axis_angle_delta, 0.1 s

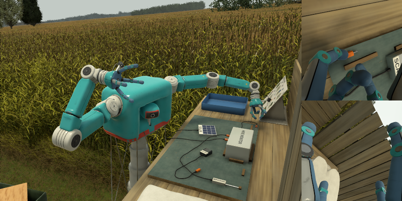R 317 -372 498, 97 23 -7, 24 -95 18, 126, tips 0 -73 123, 72 0 123, 0 72 123, -72 0 123. L 552 597 89, 37 -37 -85, 62 -58 53, 67, tips 0 98 106, 17 0 123, 0 17 79, -17 0 124. Base. Camera 1023 -1123 783, -60 73 -33, 77 63 0

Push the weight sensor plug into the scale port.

right position: 0.0 0.0 0.0; rotation: 0.03 -0.99 -0.14 0.1
left position: 0.4 -0.1 -2.6; rotation: 0.44 -0.43 0.79 0.6; gripper: 6.8; thumb: 0.0 0.0 0.0; index: 0.0 0.0 0.0; middle: 0.0 0.0 0.0; ring: 0.0 0.0 0.0
base: 0.0 0.0 0.0
